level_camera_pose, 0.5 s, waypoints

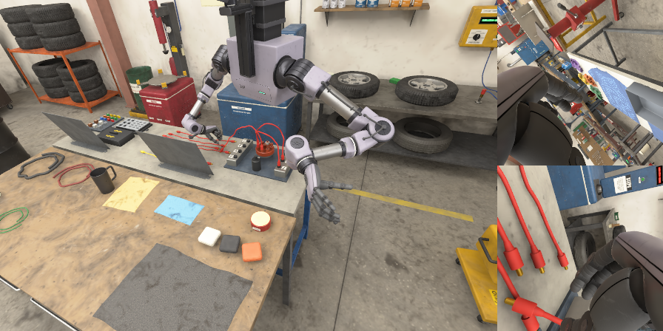R -273 918 1474, 60 79 -12, 24 -3 97, 30, tips 15 25 124, 22 69 126, 5 69 125, -11 40 66, -27 38 59. L 229 574 534, 85 18 -50, 53 -30 79, 96, tips 15 12 123, 26 -105 124, 5 -106 125, -16 -106 122, -40 -102 103. Base. Camera 1019, -5 61 79, 100 8 0
R432729618560579488524497597030t500500500i500500500m500500500r500500500l500500500 L557644383585518450553470579096t500500500i500500500m500500500r500500500l500500500 B500500500

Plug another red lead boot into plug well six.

R432746618568573491516497599029 L557643383
